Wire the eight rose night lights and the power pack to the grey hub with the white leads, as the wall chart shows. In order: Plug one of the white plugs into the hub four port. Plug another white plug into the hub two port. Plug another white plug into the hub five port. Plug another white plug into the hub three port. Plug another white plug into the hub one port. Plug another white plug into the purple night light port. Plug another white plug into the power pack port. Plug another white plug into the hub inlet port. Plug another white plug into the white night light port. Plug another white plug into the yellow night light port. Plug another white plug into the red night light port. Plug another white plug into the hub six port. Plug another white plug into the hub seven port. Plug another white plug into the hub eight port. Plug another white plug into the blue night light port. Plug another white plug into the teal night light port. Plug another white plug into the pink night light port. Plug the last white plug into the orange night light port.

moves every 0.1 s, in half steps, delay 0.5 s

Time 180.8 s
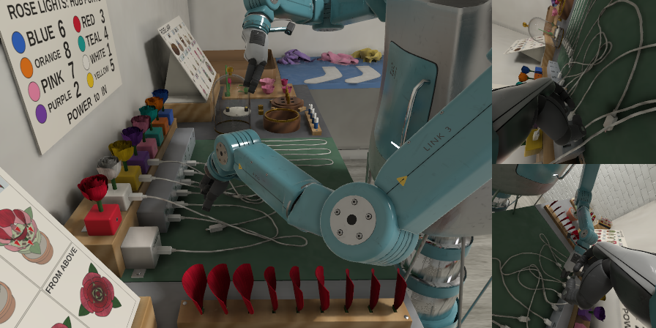C528 R503564457476597501499501400009t518530606i518564608m506544574e560530529 L474618417454589495510500401008t517470606i518437608m506456574e538569338

L508514472500474500500
L510520488500476500500
L512520498500484500500
L512516502
L518510506
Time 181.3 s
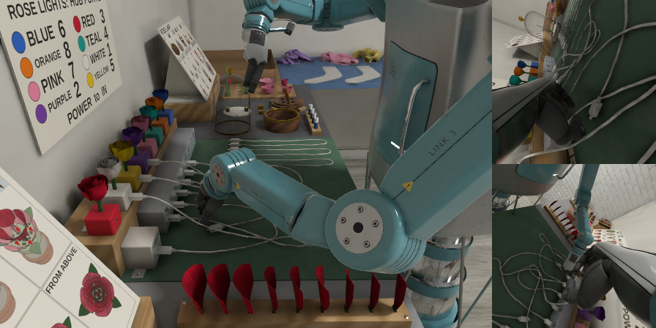C528 R503564457476597501499501400009t518530606i518564608m506544574e560530529 L474623409455589492517500401008t517470606i518437608m506456574e542572333

L526506508i499500500
L530500510
L528500510
L518500508
hold
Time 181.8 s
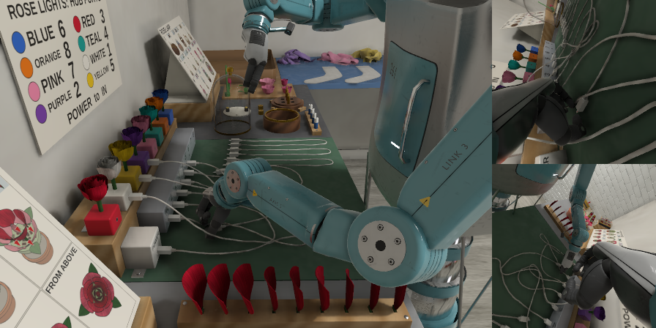C528 R503564457476597501499501400009t518530606i518564608m506544574e560530529 L476627407456589486531501405009t517470606i518437608m506456574e548576335

L502500500
hold
hold
Li500499500
hold
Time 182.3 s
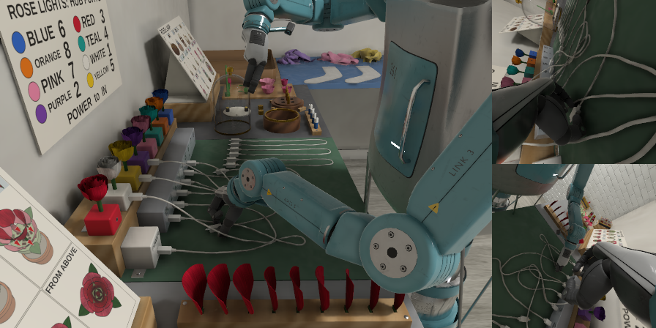C528 R503564457476597501499501400009t518530606i518564608m506544574e560530529 L482628409456589486531500405009t517470606i518437608m506456574e552578335

Lt500495500i500505500
hold
Li501505500
Li501505500
Lt501499499i501504498
Lt501490494i502512493m500500497
L500500500t502482489i504519487
Lt502480488i504520486m500500497
L502482498m500500497
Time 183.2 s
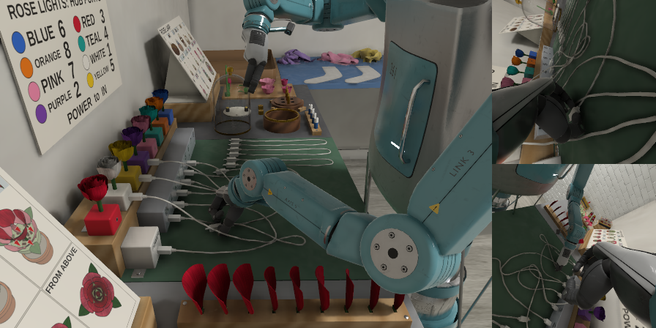C528 R503564457476597501499501400009t518530606i518564608m506544574e560530529 L482628409456589486531500405003t517466606i518440608m506456574e552578335

L504452496498500500500i504520486m500500497
L514430478496506498500t502480488m500500497
L531422452492512496500i504521486m500500497
L525424430488518496500
L497432418486520496500i504521485m500500497
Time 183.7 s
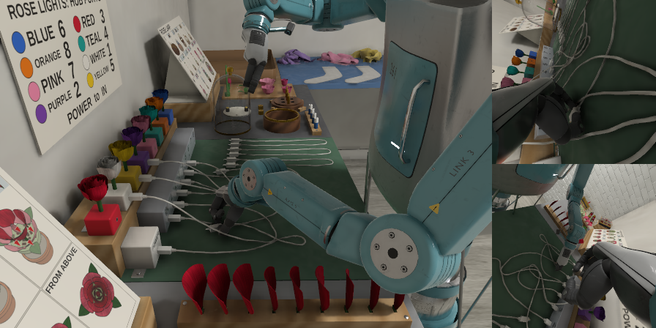C528 R503564457476597501499501400009t518530606i518564608m506544574e560530529 L483627409456589486531500405002t518465606i519442608m506456571e552578334

L455444425484522496500
L417456439482522496500t503479487m500500497
L395464451484522496500
L391470457486520498500
L398478463490516498500m500499499
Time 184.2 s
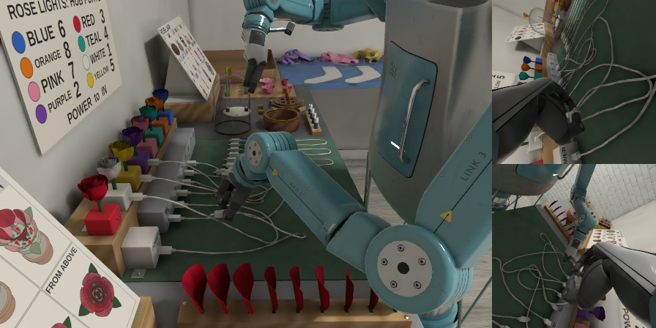C528 R503564457476597501499501400009t518530606i518564608m506544574e561530529 L487609398456589485521494403001t518465607i518442609m506456567e548572320

L408490473494508500500
L426502483
L448510493498500500500
L470510498
hold
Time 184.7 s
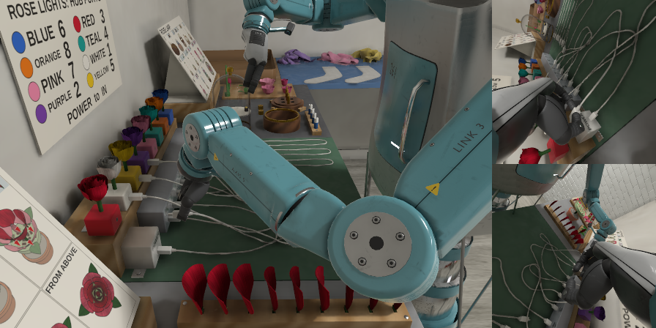C528 R503564457476597501499501400009t518530606i518564608m506544574e560530529 L464599383455587481502480402001t518465607i519442609m506456563e531557319

L498502498500500502500
hold
hold
hold
L498508516
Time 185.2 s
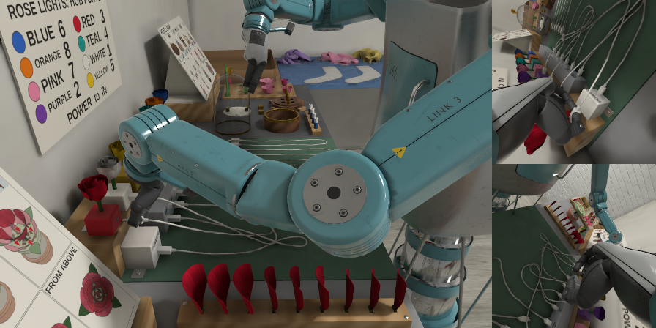C528 R503564457476597501499501400009t518530606i518564608m506544574e560530529 L450600380455587480500478402002t518465607i519442609m506455563e525553325

L494516530500498498500
L490514528
L488508516
L484502506
L482500502
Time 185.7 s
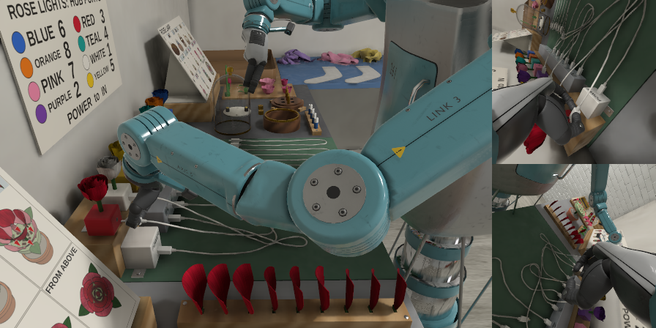C528 R503564457476597501499501400009t518530606i518564608m506544574e560530529 L449600380455587480500478402002t518465607i519442609m506455563e526553326

L480498500
L480498500
L478498498500500502500
L474498496
L472498494
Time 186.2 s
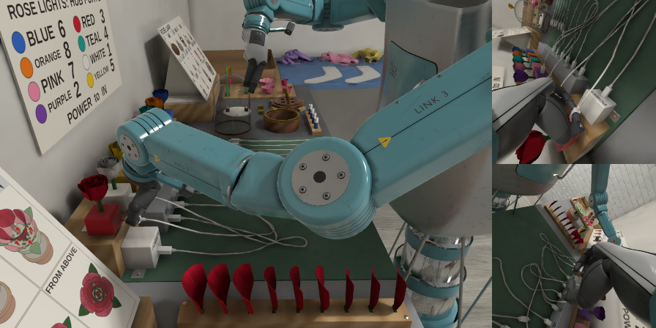C528 R503564457476597501499501400009t518530606i518564608m506544574e560530529 L446603385456587480501478402002t518465607i519442609m506455563e523552332

L472496494
L478496494
hold
hold
hold
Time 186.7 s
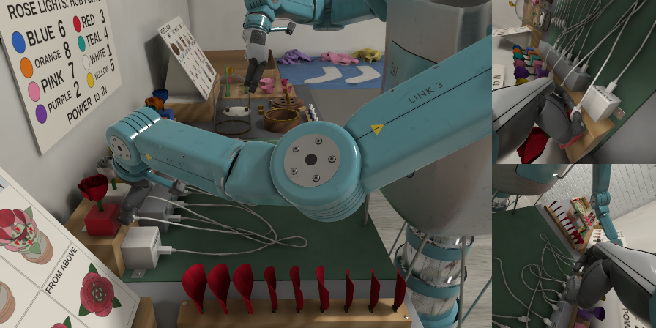C528 R503563457476597501499501400009t518530606i518564608m506544574e561530529 L443603385456587480500478402002t521465606i519442609m506455563e521549336

hold
L494498496
L504500496
L504500496
hold
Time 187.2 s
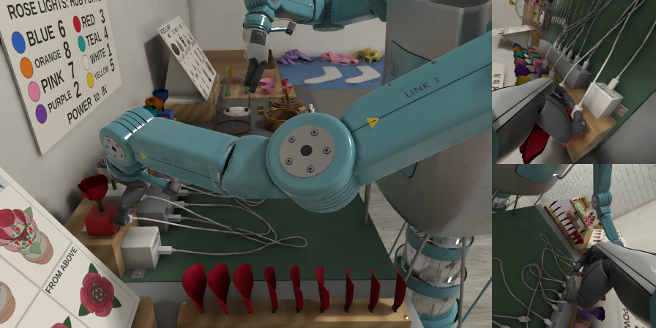C528 R503563457476597501499501400009t518530606i518564608m506544574e560530529 L441602385456587480500478402002t522465606i519442608m506455563e521548337

L502500498
hold
hold
Lt500489494i502512493
L500500498t501500500i500501500
Lt500501500i500499500
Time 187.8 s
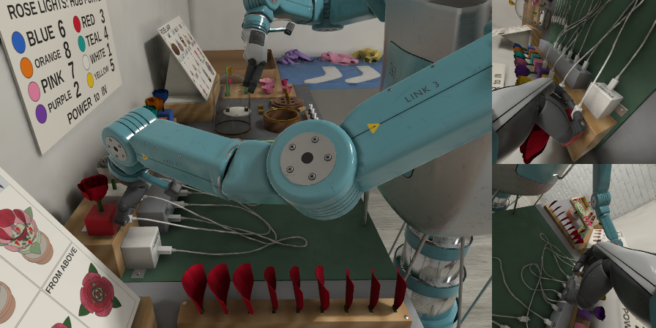C528 R502564457476597501499501400009t518530606i518564608m506544574e560530529 L442602385455587480500478402002t521465607i519442609m506455563e521549335

Lt500502500i500498500
Lt500502500i500498500
L504500500t500503500i500498499
L530490502t499504501i500495499m500501504
L562480505504500500500t498502500m500501506
L592472507510500500500t497501499i499498499m500500506
L608468509516502500500m500500506
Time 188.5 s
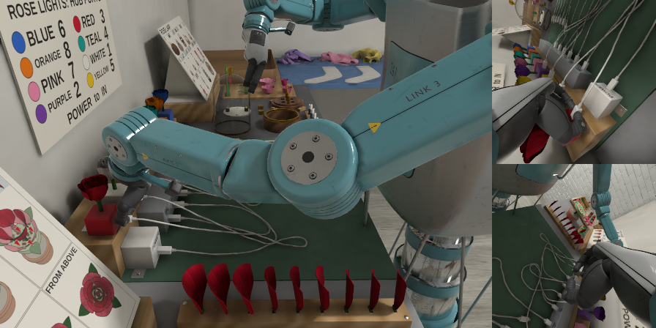C528 R503564457476597501499501400009t518530606i518564608m506544574e560530529 L442602385455587480501478402004t521467607i518440609m506455563e521549335

L616468511520502500500m500500506
L616470513522502500500t499500500i500501500
L606472513520502500500
L590476511516502500500
L566484509510500498500
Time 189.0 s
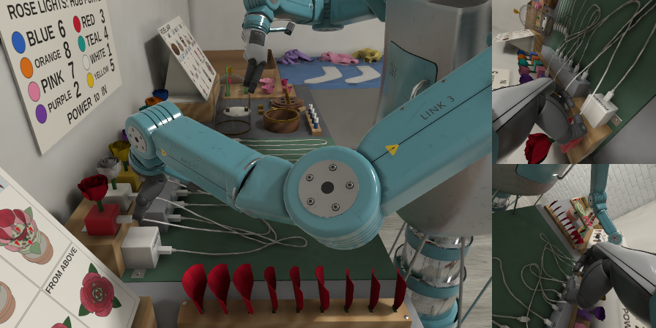C528 R503564457476597501499501400009t518530606i518564608m506544574e561530529 L456598386455588484501482402009t519470606i518435608m506456569e530557322

L544490507506500498500
L522494504
hold
L500500500
hold
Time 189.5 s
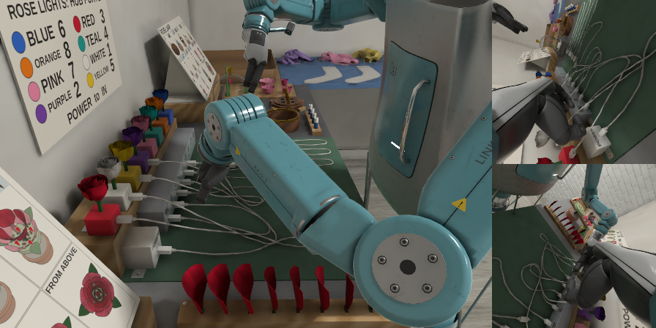C528 R503564457476597501499501400009t518530606i518564608m506544574e561530529 L483590390454589499499499400009t518470606i518436608m506456574e542564310

hold
B500498500
B500491500
B500481500
B500471500
B500462499
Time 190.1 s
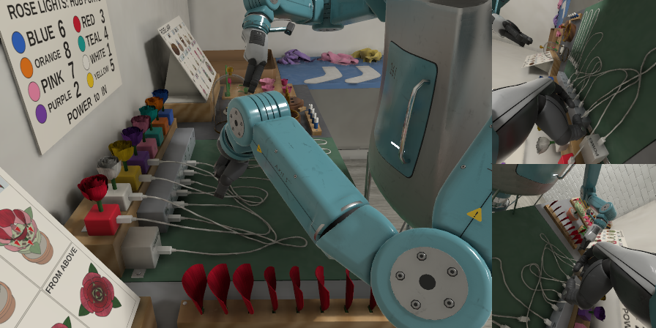C528 R503564457476597501499501400009t518530606i518564608m506544574e560530529 L487589391454589501499500400009t518470606i518436608m506456574e544564309

R500500502 B500454499
B500448500
B500442500
B499437499
B499434499
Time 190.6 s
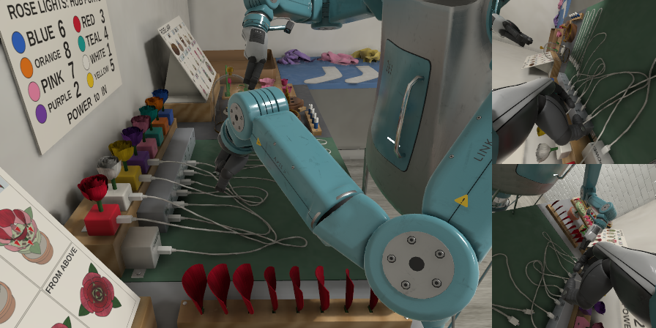C528 R503564466476597501499501400009t518530606i518564608m506544574e561530542 L487589400454589501499500400009t518470606i518436608m506456574e544564321

B500433499
B501434500
B500435500
B500437499
B500442499
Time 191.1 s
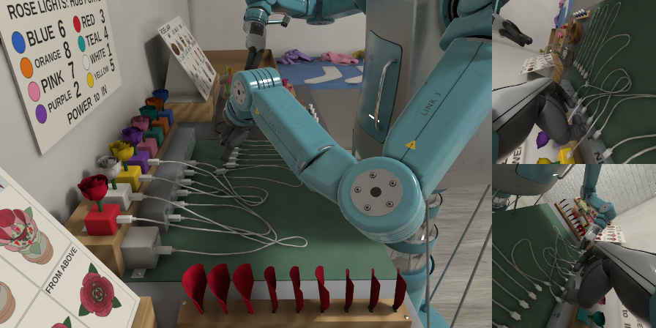C528 R503564498476597501499501400009t518530606i518564608m506544574e561530575 L488589432454589501499500400009t518470606i518436608m506456574e544564354

B500448500
B500454500
B500461499
B500470499
B500480500
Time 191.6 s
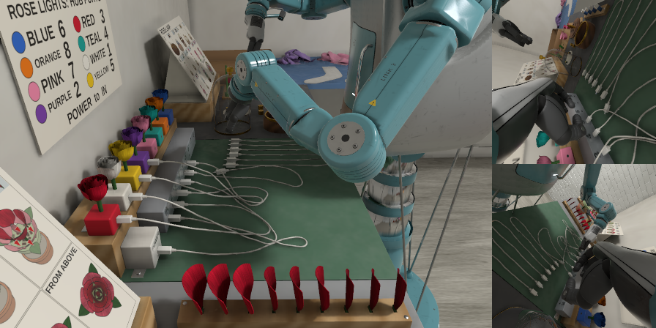C528 R504564535476597501499501400009t518530606i518564608m506544574e562530610 L488589469454589501499500400009t518470606i518436608m506456574e544564390

B500490500
hold
hold
hold
hold
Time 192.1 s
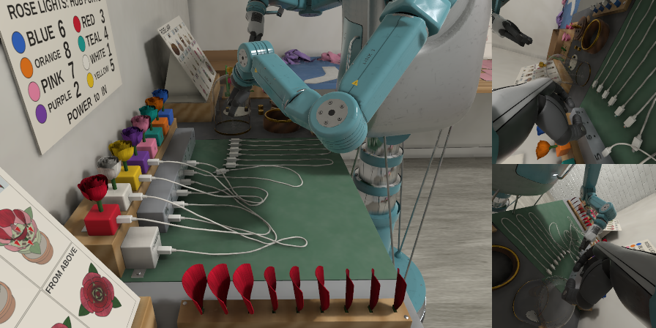C528 R504564557476597501499501400009t518530606i518564608m506544574e562530630 L488589491454589501499500400009t518470606i518436608m506456574e544564409

hold
L500526498
L498554496
L498578496
L498590496
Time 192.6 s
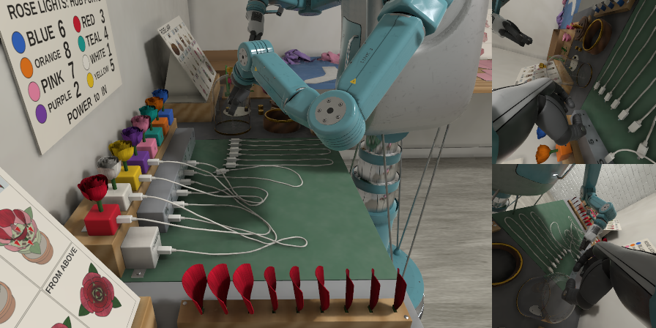C528 R504564558476597501499501400009t518530606i518564608m506544574e563530630 L488589492454589501498500400009t518470606i518436608m506456574e544564410

L500586496
L500572496500500502500
L500554496
L500538498
L500518500
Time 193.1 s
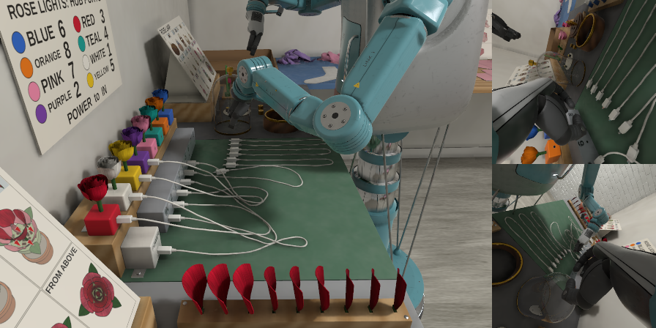C528 R504564558476597501499501400009t518530606i518564608m506544574e562530630 L488604491454589501499500400009t518470606i518436608m506456574e549568410

L500506500
hold
hold
hold
hold
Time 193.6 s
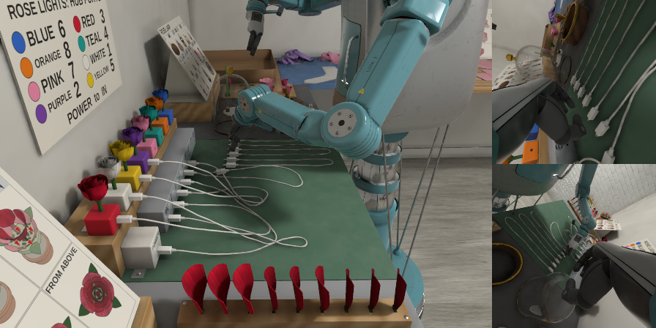C528 R504564558476597501499501400009t518530606i518564608m506544574e563530630 L488617490454589501499500400009t518470606i518436608m506456574e552571411

L518510500
L534522499
L538532499
L532536499
L520538500
L508534500
L492520500
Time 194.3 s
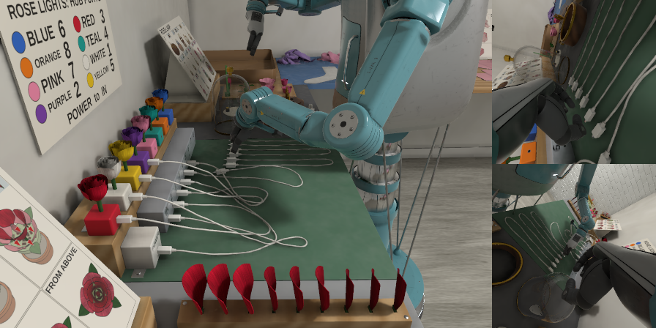C528 R504564558476597501499501400009t518530606i518564608m506544574e563530630 L491619490454589501499500400009t518470606i518436608m506456574e554572410

L480506500
L474498503
L474500501
L476500500
L478500500
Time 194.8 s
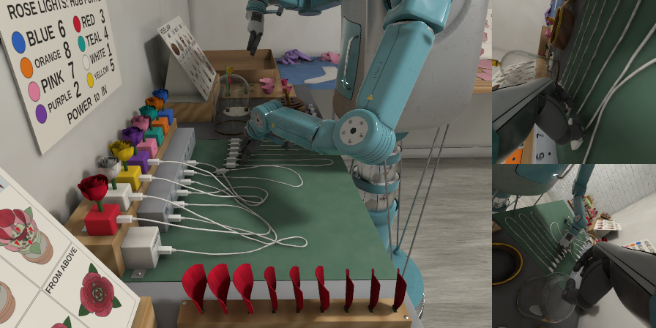C528 R504564558476597501499501400009t518530606i518564608m506544574e563530630 L495628490454589501499500400009t518470606i518436608m506456574e558574411

L484500500
hold
hold
hold
hold
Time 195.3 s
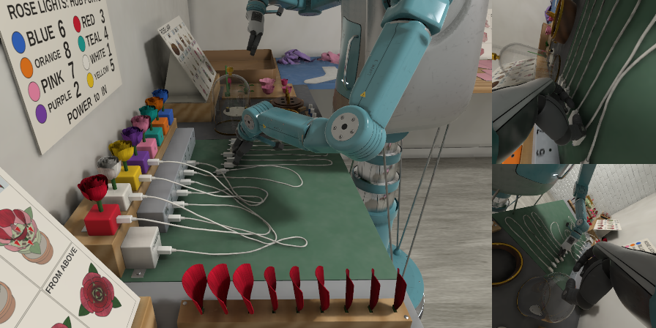C528 R504564558476597501499501400009t518530606i518564608m506544574e563530630 L488627490454589501499500400009t517470606i518436608m506456574e554572413

hold
L500502498t500500501
hold
hold
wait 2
L500498500
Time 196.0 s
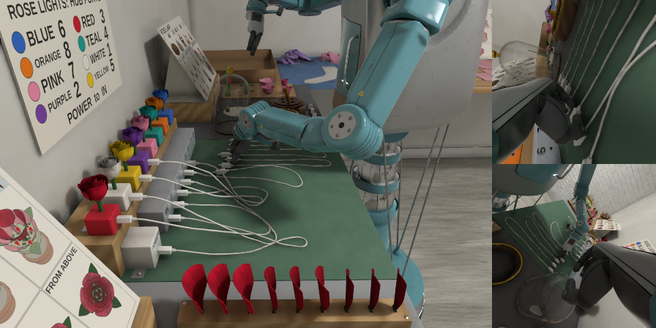C528 R504564558476597501499501400009t518530606i518564608m506544574e563530630 L488627490454589501499500400009t517470606i518436608m506456574e553572413

hold
Lt500501500
hold
hold
hold
Lt500497500i500503500
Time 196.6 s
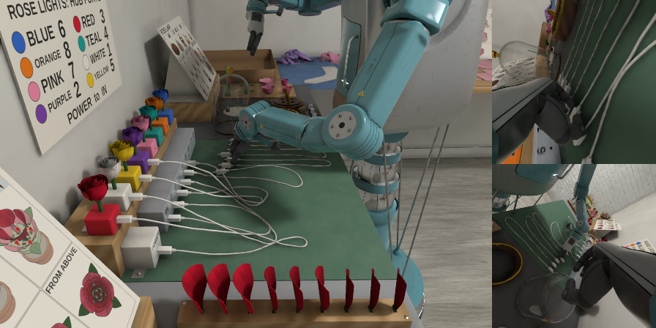C528 R504564558476597501499501400009t518530606i518564608m506544574e563530630 L488627490454589500499500400008t517469607i518436608m506456574e553572413

Lt500495500i500505500
Li501505500
Li501505500
Lt500501499i500501499
Lt501495496i501507496m500500499
Lt502487492i503514491m500500497
Lt503481489i504518488
L498496500m500500497
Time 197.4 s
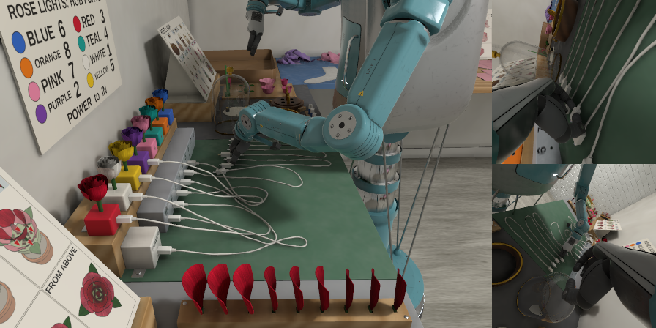C528 R504564558476597501499501400009t518530606i518564608m506544574e563530630 L488627490454589501499500400003t517466607i518441609m506456574e553572413

L496472498t502480488i504519488m500500497
L486446496498500500500m500500497
L454444489492498500500m500500497
L422458482488498498500
L412486482490500498500i504519487m500500497
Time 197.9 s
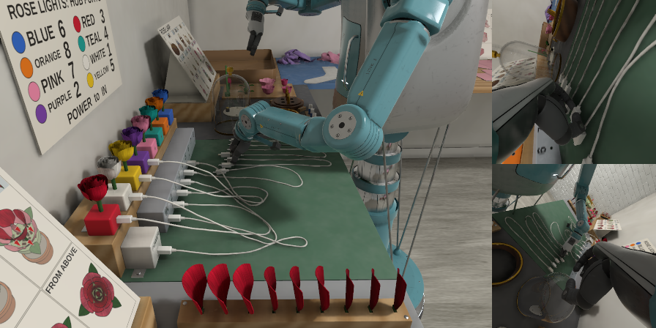C528 R504564558476597501499501400009t518530606i518564608m506544574e563530630 L488627490454589501499500400002t518466606i518442607m507456571e553572413

L424510486
L448526491m500500497
L468526497
L486516500
L494506500m500499499
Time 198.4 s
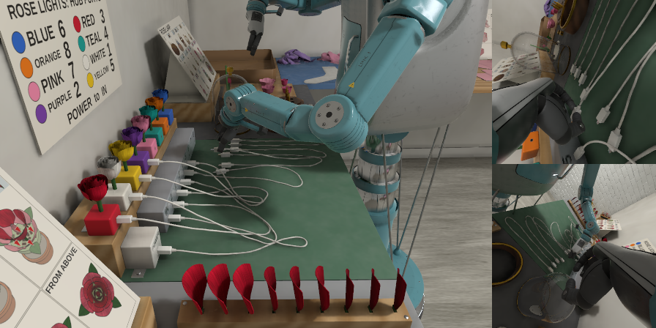C528 R504564558476597501499501400009t518530606i518564608m506544574e563530630 L474617487454589495499494400002t519466607i519443608m507456566e543566415

hold
L500500500
hold
hold
L498506516498506502500
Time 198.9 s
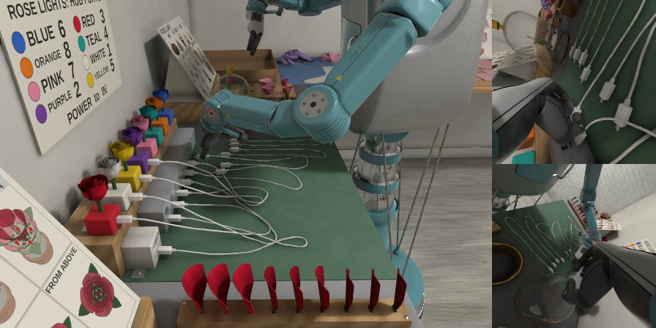C528 R504564558476597501499501400009t518530606i518564608m506544574e562530630 L466621486454589494499493400002t519466607i518443608m507456563e539565420

L495510532498512506500
L491508532500510504500
L486504518
L484500506
L482500502
L480500500
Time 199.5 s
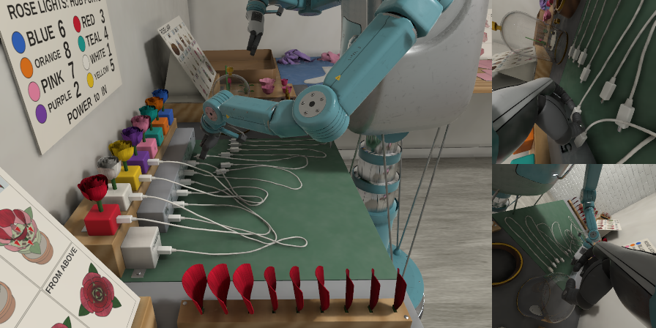C528 R504564558476597501499501400009t518530606i518564608m506544574e563530630 L465622489452588496495492400002t519466607i518443608m507455563e538565422

L480498498
L476496498
L472496497
L472498497500500502500
L472498495
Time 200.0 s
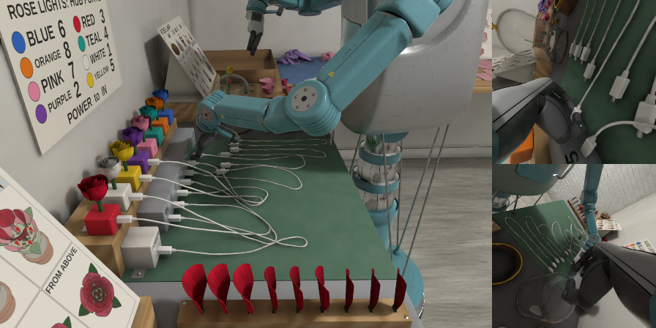C528 R504564558476597501499501400009t518530606i518564608m506544574e562530630 L461623492452588497493493401002t519466607i518443608m507455563e535564427

hold
hold
hold
L492498498
L502498498
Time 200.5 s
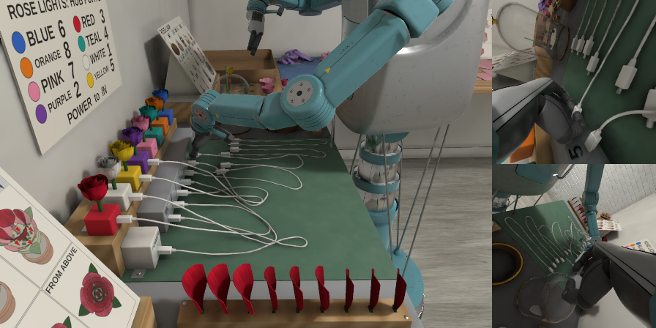C528 R504563558476597501499501400009t518530606i518564608m506544574e563530630 L458623491453588497492493401002t521466606i518443608m507455563e533562430

hold
L502500500
hold
hold
L500500500t499485491i503515490
Lt500494497i501506497
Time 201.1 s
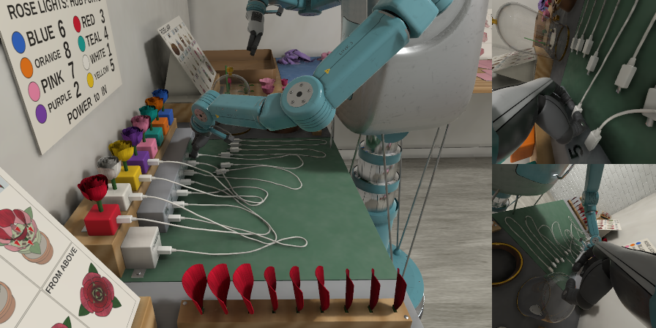C528 R504564558476597501499501400009t518530606i518564608m506544574e562530630 L458623491452587497493493401002t521466606i518442608m507455563e533563429

L498500498t500501500i500499500
Lt500502500
Lt500503500i499498500
L504498500t500503501i499498500
L532486501t500504500i499496500
L564476507502498500500t500502500m500500501
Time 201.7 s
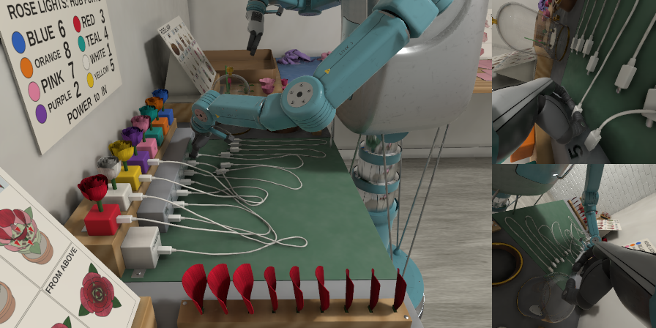C528 R504564558476597501499501400009t518530606i518564608m506544574e563530630 L458623491452588497493493401002t521466606i518442609m507455563e533563429

L591474526504496498500t499500499i500497499m500501505
L603478546508494496500t497499500m500500506
L595488558510492496500m500500506
L579496558508492498500m500500506
L559498549504494498500t499500500
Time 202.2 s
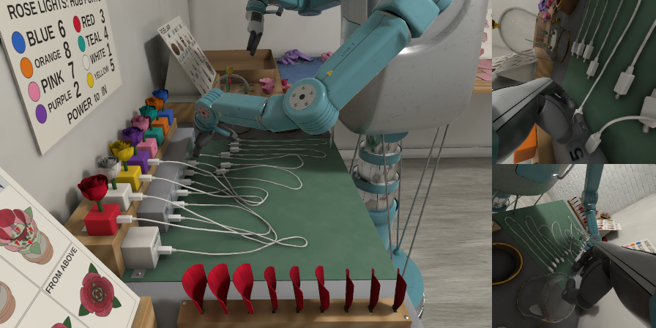C528 R504564558476597501499501400009t518530606i518564608m506544574e563530630 L464620492451587497494493400009t521471607i518437609m507455563e537564424

L541498533502498498500m500501503
L520500518
Lm500500501
hold
hold
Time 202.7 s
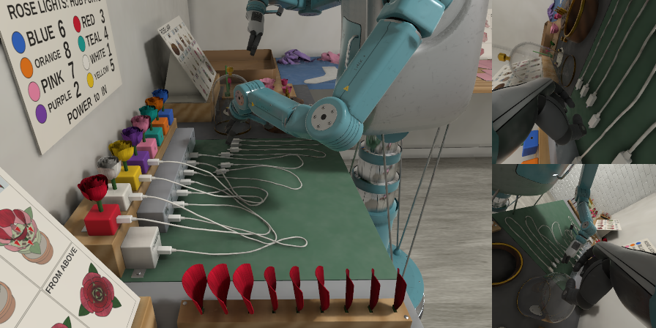C528 R504564558476597501499501400009t518530606i518564608m506544574e563530630 L487617505454589499500499400009t518470606i518436608m507456572e547573423

hold
L514512500
L528526501
L534536501
L526538501502500502500
L516536500
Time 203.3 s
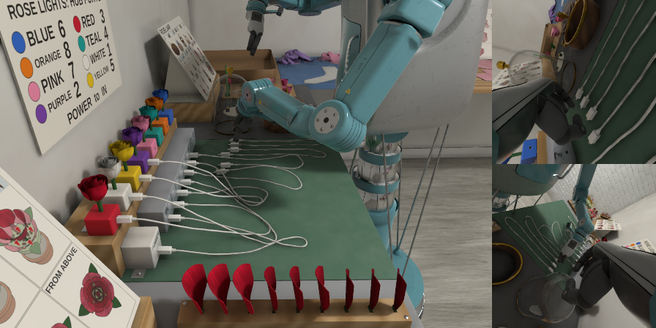C528 R504564558476597501499501400009t518530606i518564608m506544574e563530630 L489617507454589500500500400009t518470606i518436608m507456574e548574424

L504532500
L488518500
L478506500
L470498501i500501500
L472500501
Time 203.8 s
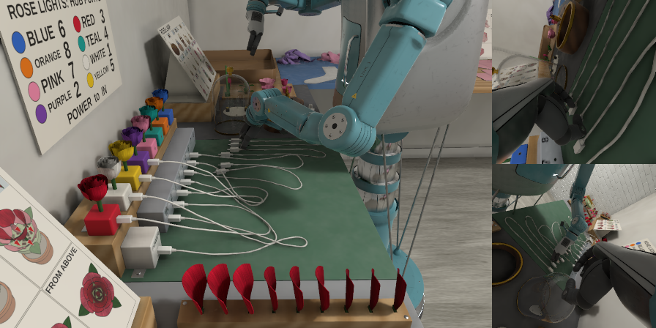C528 R504564558476597501499501400009t518530606i518564608m506544574e563530630 L496625508454589501500500400009t518470606i518436608m507456574e554577424

L482500500
hold
hold
L500500500
hold
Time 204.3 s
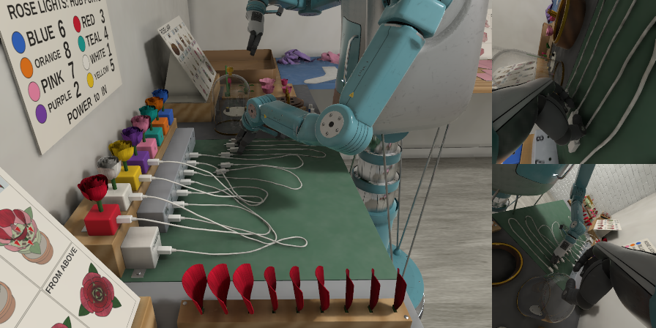C528 R504564558476597501499501400009t518530606i518564608m506544574e563530630 L490628508454589501500501400008t518470606i518436608m507456574e551575425

hold
Lt500495500i501505500
hold
Li500505500
Lt500501500i499500500
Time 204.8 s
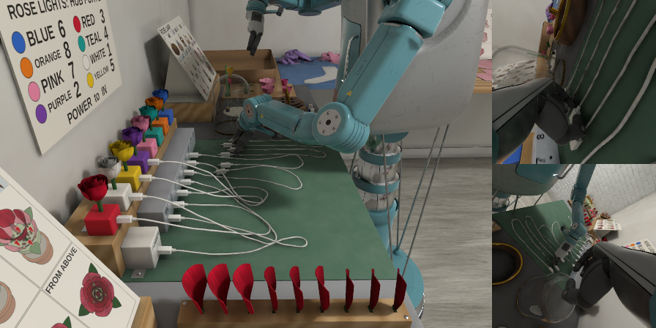C528 R504564558476597501499501400009t518530606i518564608m506544574e563530630 L490628508454589501500501400008t518470606i518437608m507456574e550575426

Lt500495496i501507496m500500499
Lt501486492i503515491m500500497
Lt502480488i504519487
Li504519488m500500497
L496484498t503480488m500500497
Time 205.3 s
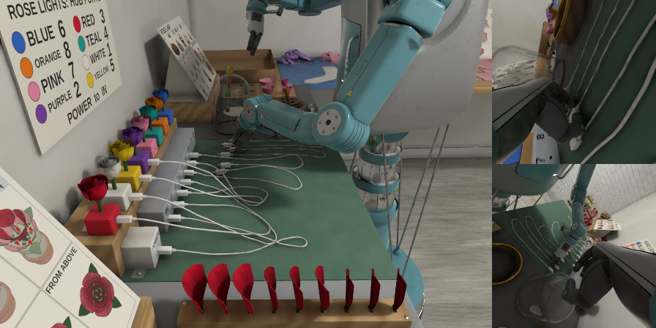C528 R504564558476597501499501400009t518530606i518564608m506544574e563530630 L490628508454589501500501400003t518466607i518441608m507456574e550575426

L492456496498500500500i504520487m500500497
L468442487494500500500t503479487m500500497
L431450471490500500500
L409472464490500500500m500500497
L409500466492500500500
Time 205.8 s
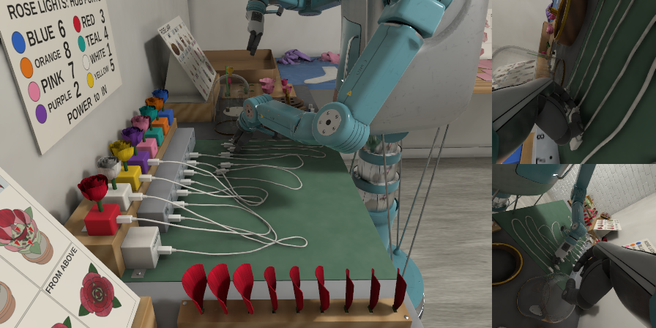C528 R504564558476597501499501400009t518530606i518564608m506544574e563530630 L489627508453589501500501400002t517466606i518442608m507456570e550575425

L428518477m500500497
L452528489
L474522499
L490512500m500499499
hold
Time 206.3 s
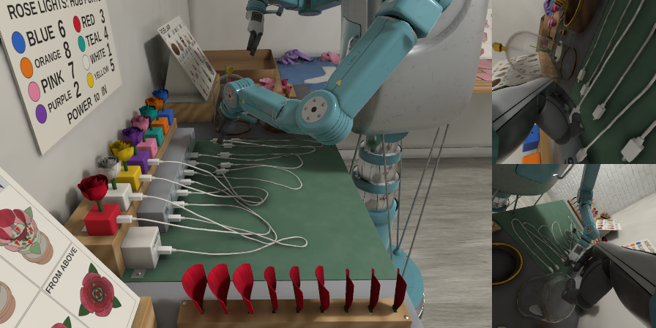C528 R504564558476597501499501400009t518530606i518564608m506544574e562530630 L473618501453588495499494400002t518466607i518442608m507456565e539567426

hold
hold
hold
L500506516498504502500
L499510530498508502500
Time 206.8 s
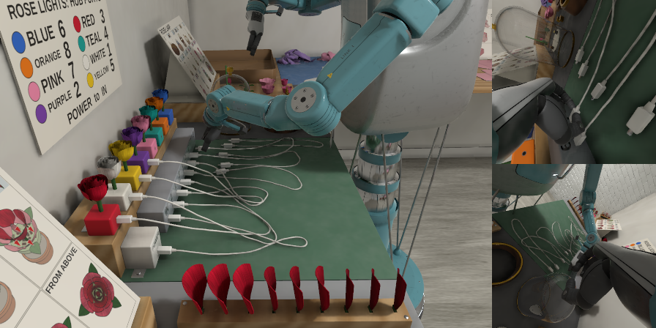C528 R504564558476597501499501400009t518530606i518564608m506544574e562530630 L466622499453588494499493400002t518466607i518442608m507455563e536565429

L493508528
L488506516
L486504506
L482500502
L480498500
L480498500
